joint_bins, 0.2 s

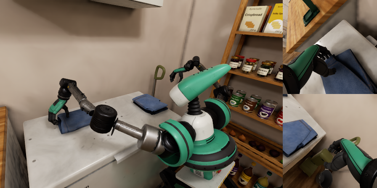R joints 132 78 -63 115 -83 93 -154, 482 -289 1042, 6 1 -100, 97 25 6, 46, tips 14 16 124, 21 77 126, 4 78 126, -12 78 122, -27 80 109. L joints 139 46 -119 47 84 -95 84, 652 521 900, 0 -21 -98, -1 -98 21, 46, tips 15 -16 125, 21 -78 125, 4 -77 125, -13 -78 122, -28 -80 109. Torso joints 81. Base. Camera -138 620 1420, 67 -60 -44, -64 -77 8

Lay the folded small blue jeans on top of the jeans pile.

128 128 128 128 128 128 128 122 128 128 128 128 128 128 128 128 128 128 128 128 128 128 128 125 130 130 128 130 130 128 123 128 128 128 128 128 128 128 128 128 128 128 128 128 128 128 128 128 128 128
